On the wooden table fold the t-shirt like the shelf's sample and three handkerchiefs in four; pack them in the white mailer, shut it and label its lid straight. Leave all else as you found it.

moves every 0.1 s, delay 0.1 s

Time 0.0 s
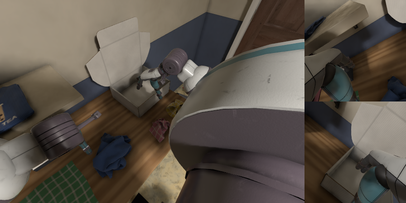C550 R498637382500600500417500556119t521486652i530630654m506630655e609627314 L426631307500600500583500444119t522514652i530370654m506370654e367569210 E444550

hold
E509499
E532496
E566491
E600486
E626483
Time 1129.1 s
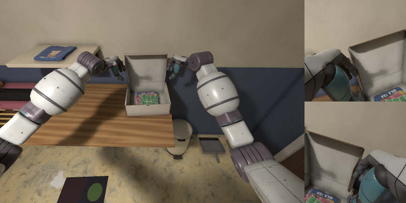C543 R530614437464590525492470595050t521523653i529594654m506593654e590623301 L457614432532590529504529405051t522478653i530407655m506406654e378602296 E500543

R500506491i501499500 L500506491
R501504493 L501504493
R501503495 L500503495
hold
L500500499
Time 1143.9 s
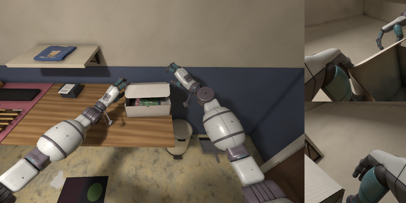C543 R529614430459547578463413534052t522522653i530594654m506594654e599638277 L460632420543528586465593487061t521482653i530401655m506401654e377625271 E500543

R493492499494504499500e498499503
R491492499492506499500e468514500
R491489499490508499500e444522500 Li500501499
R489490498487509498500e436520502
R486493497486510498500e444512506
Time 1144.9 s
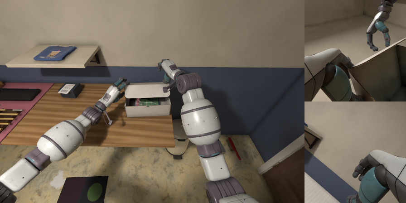C543 R515610425483578560476438574052t522522653i530594654m506594654e564645282 L460632420543528586465593487060t521482653i530402654m506401654e377625271 E500543

R475501491486510498500e483490518 Li500501501
R475501491485510497500e487486521
R475500492486510497500e489483523
R474503491487509498500e495483523
R475509490488508498500e503484521
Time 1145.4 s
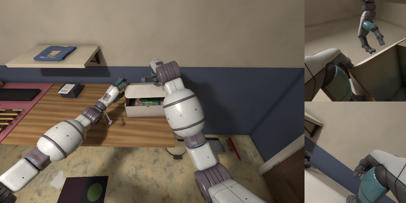C543 R502611419495591541489459591052t522522653i530594654m506594654e557638293 L460632420543528586465593487060t521482653i530402655m506401654e377625271 E500543

R476514489492505499500e512487516 Li500500499
R475519488e520491509
R478522488499500500500e522495504
R484518490e519495504
R490511494e513495503
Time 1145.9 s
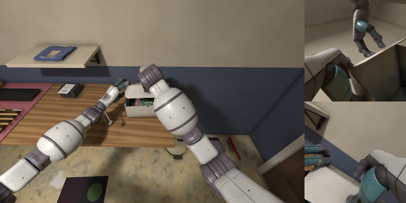C543 R491620413499594535494465594052t522522653i530594654m506594654e565633297 L460632420543528586465593487060t521482653i530402654m506401654e377625271 E500543

R495505497e506497502
hold
hold
hold
R500501499e505498501 Li500500501
R500503499e510497502
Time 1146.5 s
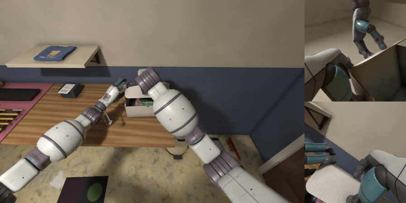C543 R490621412498594534493465594052t522522653i530594654m506594654e568632298 L460632420543528586465593487061t521482653i530402654m506401654e377625271 E500543

R501505498501500501500e512497502
R501508498e512499500 Li500501500
R501509497501500500500e509501497
R500508497501500500500t499500500i499500500e505503495
R500507498e503504495
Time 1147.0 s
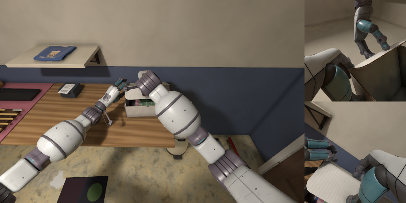C543 R490624411497593536493464593052t522521653i530594654m506594654e572632297 L460632420543528586465593487060t521482653i530402655m506401654e377625271 E500543

R500505499501501500500e501503496
R501503499
R500501500500500500500
hold
hold
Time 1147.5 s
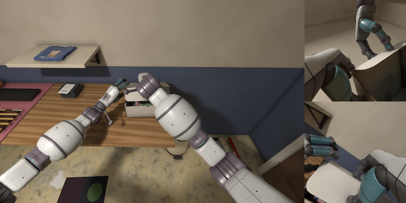C543 R490626410497593537494463593053t521521653i529594654m506594654e573633297 L460632420543528586465593487060t521482653i530402655m506401654e377625271 E500543

L494496503t500502500i500498500m500499500
L487493507500501501500t500505500i500495500m500495500
Ri501500500 L481492512498500501500t500508500i500491500m500492500
R500501500 L480495515495500501500t500508500i500492500m500492500
L483501518490499502500t500506500
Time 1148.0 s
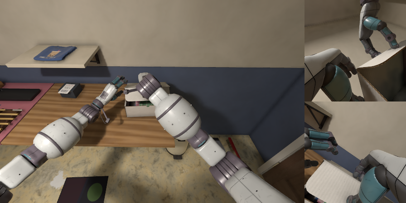C543 R490626411497593537494463593053t521521653i530594654m506594654e573633297 L455629423543530585464592486072t521488653i530396655m506396655e374619274 E500543

L487507520486497504500m500497500
L491512520483496504500
L492513520482497504500
Ri499499500 L492512521482497504500
L492513522483497504500
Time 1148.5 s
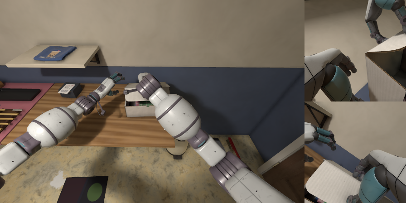C543 R490626410497593537494463593053t521521653i530595654m506595654e573633297 L448635434537554576460583461080t521492653i530392655m506392654e370607283 E500543

L496514525484497504500
L500514529484497504500
L505514532485497504500
L506514534485497504500
Ri501500500 L508515534485497504500
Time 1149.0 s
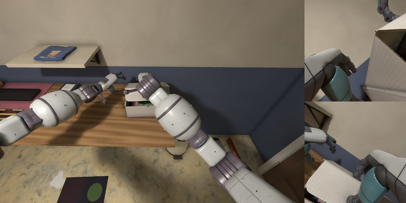C543 R490626410498593537494463593053t521521653i529594654m506594654e573633297 L447644447529575559457566438080t521492653i530392655m506392654e375586304 E500543

L507514534486497504500e538449549
L507518530487498504500e547455546
L507520527488498503500e553465541
L507523518492498503500e543488526
L508530506e528513510
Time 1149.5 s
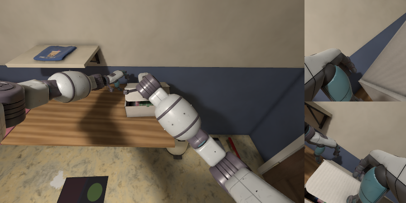C543 R490626410498593537494463593053t521521653i530594654m506594654e573633296 L450652463523588542457548423080t521492653i530392655m506392654e398567325 E500543

L507532498
Rt501500500i499500500 L505523497
L503513498
L501506499
hold
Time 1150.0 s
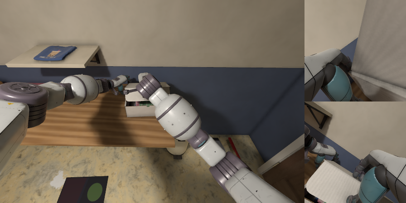C543 R490626410497593537494463593053t521521653i530594654m506594654e573633296 L453664463521589540457546422080t521492653i530392655m506392654e403575325 E500543

hold
hold
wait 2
R500501501
R500503502501500500500
R500504502t500501500
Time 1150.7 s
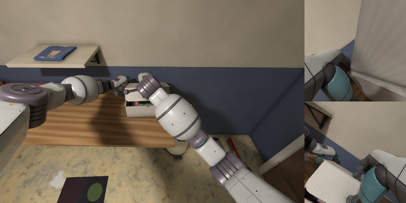C543 R490626411497593537494463593053t522521653i529595654m506594654e573633296 L453664463521589541457546422080t521492653i530392655m506392654e403575325 E500543

R500506503501500500500 L500501499499500500500
R500505504502500501500
R500506504t499501500i501499500
R500505503501500500500
R499505504501500500500t499502500 L500500500
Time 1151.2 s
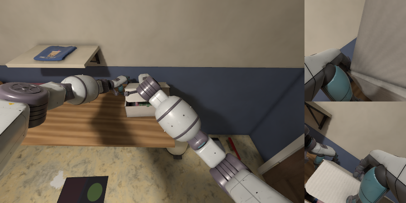C543 R490629412497592539494461592054t521520653i530594654m506595654e573634295 L453664463521589540457545422080t521492653i530392655m506392654e403575326 E500543

R499505504502500500500
R500506504t500503500
R500506504501500500500 L500501499500500499500
R500505504501500500500t500504500
R500506504501500500500m500499501
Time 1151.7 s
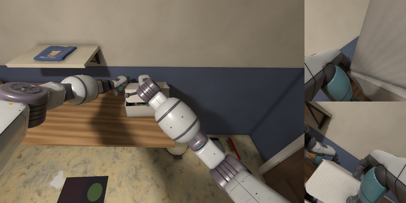C543 R489631414497591541494459591054t521520653i530594654m506595654e573635295 L453664463522589540458545422080t521492653i529391655m506392654e403575325 E500543

R500506504501500500500t501505500i499500500
R500507504501500500500
R500506504502500500500 L500500499i501501499
R500506504t501506500m499499500
R500506503 L500500500500500500500
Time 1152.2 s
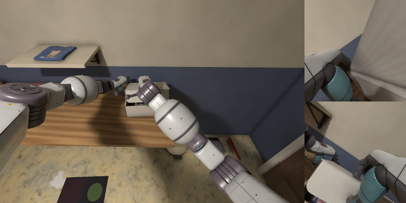C543 R489633415497590544494456590054t521520654i529594654m506594655e573635294 L453664462522589540458545422081t521492653i529391654m506392654e402575325 E500543

R499505503501500500500i500500501 L500500500i501502500
L500500500500500500500
Rt501505499 Li501502501
Rt501505499m501499499
hold
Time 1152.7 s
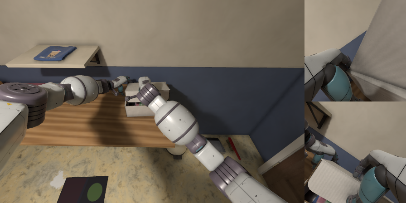C543 R489634416497589545494455589053t521521653i529594655m506594654e572636293 L453664462522589540458545421081t521492653i530391654m506392654e403575325 E500543

Ri501499499 Li500503501
R500502501
R500503502t501506499
R500504502501500501500
R500506502 Li500504500
R500507501502500500500
R500507502502500500500
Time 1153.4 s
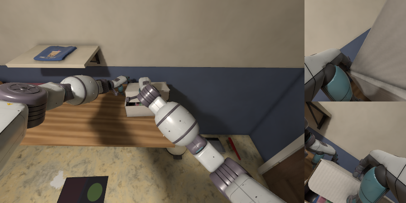C543 R489635417496589546494454588052t521522653i530594654m506594654e573637292 L453664462522589540458545421081t521492653i530391655m506392654e403575325 E500543

R500508502502500500500m500499501
R500507501502500500500
R500508500502500500500 Li500504500
R500507500502500501500t501504500i499500500
R500507500503500501500e503503496
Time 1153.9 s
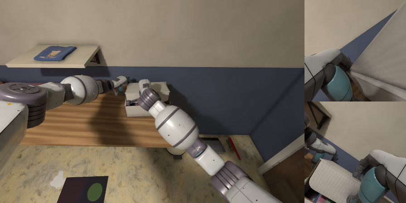C543 R489638416496587550494450586052t521522653i530594654m506594655e573639289 L453664462522589540458545421080t521492653i530392655m506392654e403575325 E500543

R499507499
R499508499502500500500i500501501
R499507499503500500500
R500507499503500500500
R500507499503500501500i500499500 Li501502500
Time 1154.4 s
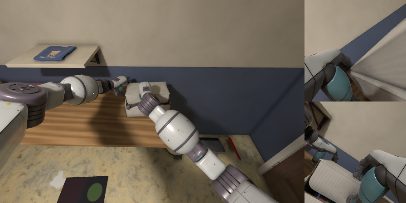C543 R489641416496584554494446584052t521522653i530595655m506594655e574640287 L453664462522589540458545421080t521492653i529392655m506392654e402575325 E500543

R499507500503500501500
R499507499503500500500i500499499m500499499
R499506499502500500500
R499505500502500501500
R500503500m500498500
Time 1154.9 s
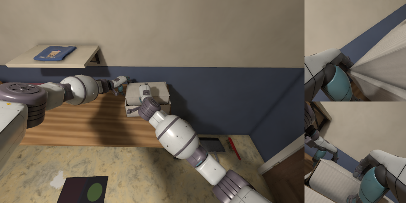C543 R489644415496581558495442581052t521522653i530595654m506595654e574643283 L453664462522589540458545421080t521492653i530392654m506392654e402575325 E500543

Rt502504500m500498500
R499501501t502503500
Ri501499500
hold
R500500500499500500500t502500500i500503500m500502500 Li500501500
R500500499496501500500t502495500i500507500m500506500
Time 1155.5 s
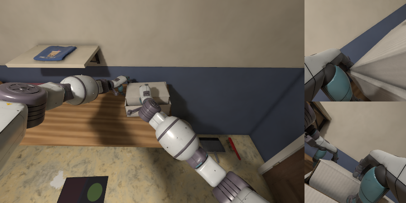C543 R489644415496581559495441581052t521522653i530594654m506595654e574643283 L453664462522589540458545421080t521492653i530392654m506392654e402575325 E500543

R500500498493501499500t501491500i499511500m500510500
R499499498492500499500t501491500i500507500
R499498498493500500500t501493500i500503500m500504500
R500499497493500500500t500497500
R500499496492500499500t499500500m500499500e501493509
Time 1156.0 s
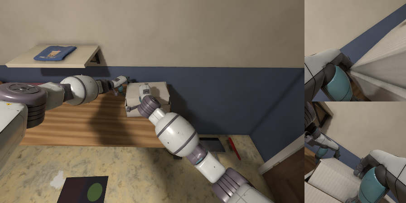C543 R489644413496587550495450587072t523512653i530604654m506604654e574641286 L453664462522589540458545421080t521492653i530392654m506392654e402575325 E500543

R500498496492500499500e501492510
R500499497494500499500 Li501501501
hold
hold
R500500500499500500500i500499500 Li500502500
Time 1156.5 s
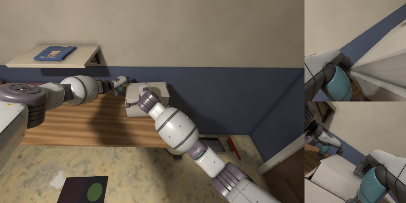C543 R490644412498591541494459591072t522512653i530604654m506605655e574639289 L453664462522589540458545421081t521492653i530391655m506392654e402575325 E500543

Rm500497500
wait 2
R500501500m500497500
hold
R500503500m500496499
R501504499
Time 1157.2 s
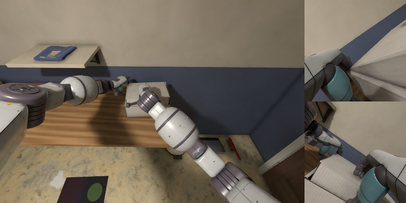C543 R489644412498591541494459591071t522512653i530603654m506604655e574639289 L453664462522589540458545421080t521492653i530392655m506392654e402575325 E500543

R501505498
R500505498
R500507498 Li499501500
R500507498
R500506498m500498500
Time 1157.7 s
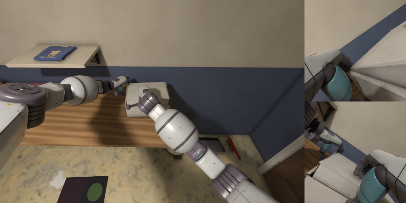C543 R490647411498591541494459591070t522512653i530603654m506603654e574640287 L453664462522589540458545421080t521492653i529392655m506392654e402575325 E500543

R500506499
R501506499
R500506499
R500506499 Li501500500
R500506499m500498501
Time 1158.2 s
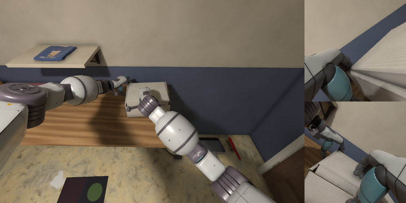C543 R490649410498591541494459591070t522512653i530603654m506603654e574641286 L453664462522589540458545421080t521492653i529392655m506392654e402575325 E500543

R500506499
R500506499
R500507499
R500507499m500499500
R500507500m500499499 Li500501499
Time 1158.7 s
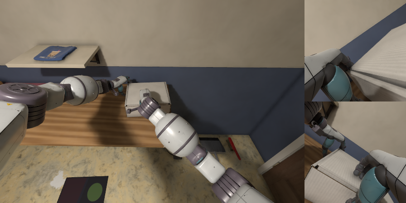C543 R490653409498591541494459591070t522512653i530603654m506603655e574642285 L453664462522589540458545421080t521492653i530392655m506392654e402575325 E500543

R500507500
R500506500
R500506499
R500505499m501499500 Li500500501
R500504500
